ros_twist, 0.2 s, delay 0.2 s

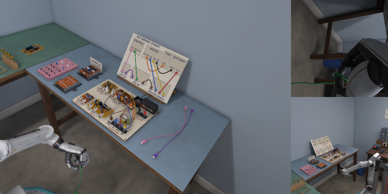R 452 -68 544, -28 -59 -76, 88 -48 5, 0, tips 24 53 154, 26 82 156, 9 64 89, -14 61 79, -31 60 72. Base. Camera 136 -671 1719, 62 42 -66, 63 -77 11

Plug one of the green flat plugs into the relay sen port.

twist: {linear: {x: 0.001, y: 0.013, z: 0.008}, angular: {x: -0.04, y: 0.03, z: 0.04}}
gripper: {position: 0.000}
thumb: {thumb_x: 0.000, thumb_y: 0.000, thumb_z: 0.000}
index: {index_x: 0.000, index_y: 0.000, index_z: 0.000}
middle: {middle_x: 0.000, middle_y: 0.000, middle_z: 0.000}
ring: {ring_x: 0.000, ring_y: 0.000, ring_z: 0.000}
little: {little_x: 0.000, little_y: 0.000, little_z: 0.000}
cmd_vel: {linear: {x: 0.000, y: 0.000}, angular: {z: 0.00}}
